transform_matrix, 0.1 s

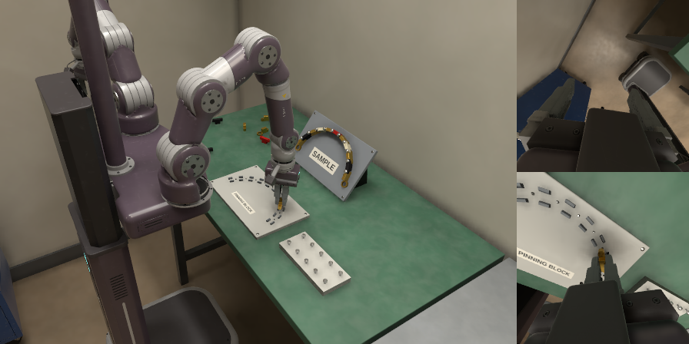R 356 -180 901, 0 0 -100, 69 -72 0, 11. L 14 607 998, 0 0 -100, 45 -89 0, 94. Base. Camera -244 -1032 1753, 42 69 -59, 86 -52 1
right matrix: 0.720 0.694 0.000 0.356 0.694 -0.720 0.002 -0.180 0.001 -0.001 -1.000 0.901; gripper: 0.011
left matrix: 0.893 0.450 0.000 0.014 0.450 -0.893 -0.004 0.607 -0.002 0.004 -1.000 0.998; gripper: 0.094
base: 0.000 0.000 0.000

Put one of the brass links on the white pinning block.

right matrix: 0.720 0.694 0.000 0.356 0.694 -0.720 0.001 -0.182 0.001 0.000 -1.000 0.896; gripper: 0.000
